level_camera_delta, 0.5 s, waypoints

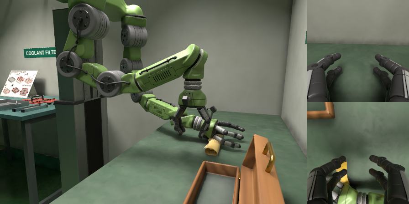R 134 228 719, 0 100 0, -91 0 41, 55, tips 18 -36 147, 18 35 147, -18 35 147, -18 -35 147. L 332 275 792, 89 22 -41, -41 0 -91, 80, tips 18 48 147, 18 -48 147, -18 -48 147, -18 48 147. Base. Camera 311, 0 17 99, 100 0 0

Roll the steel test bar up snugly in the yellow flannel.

R500500500500501500501t500500500i500500500m500500500r500500500 L497482502500500499501t500499500i500500500m500500500r500499500 B500500500
